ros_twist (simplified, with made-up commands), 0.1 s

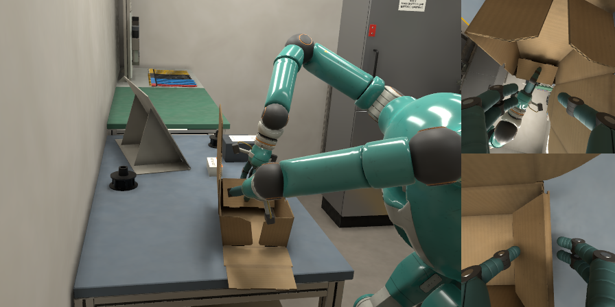R 530 -85 49, 29 1 -96, -2 -100 -2, 55, tips 0 -36 139, 12 37 143, -12 37 142. L 531 95 134, -1 -89 -45, 99 6 -15, 60, tips 0 39 140, 12 -38 142, -12 -39 142. Base. Camera 696 1137 566, -9 -95 -31, -100 8 5

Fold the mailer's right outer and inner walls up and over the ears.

right_twist: {linear: {x: 0.001, y: -0.002, z: 0.004}, angular: {x: 0.00, y: 0.00, z: 0.00}}
right_gripper: {position: 0.055}
right_thumb: {thumb_x: 0.000, thumb_y: 0.000, thumb_z: 0.000}
right_index: {index_x: 0.000, index_y: 0.000, index_z: 0.000}
right_middle: {middle_x: 0.000, middle_y: 0.000, middle_z: 0.000}
left_twist: {linear: {x: -0.002, y: -0.115, z: -0.034}, angular: {x: 0.77, y: -0.60, z: -0.43}}
left_gripper: {position: 0.060}
left_thumb: {thumb_x: 0.000, thumb_y: 0.031, thumb_z: -0.006}
left_index: {index_x: 0.000, index_y: -0.025, index_z: -0.007}
left_middle: {middle_x: 0.000, middle_y: -0.027, middle_z: -0.007}
cmd_vel: {linear: {x: 0.000, y: 0.000}, angular: {z: 0.00}}
